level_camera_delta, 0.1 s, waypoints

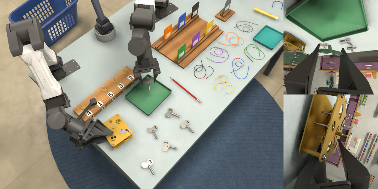R -168 868 372, 85 36 -39, 45 -88 16, 30. L -18 812 567, 11 82 -56, 99 -6 11, 43. Camera 898, -5 85 53, 100 5 0

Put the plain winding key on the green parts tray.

R500502498501500501500 L501500500500500500490
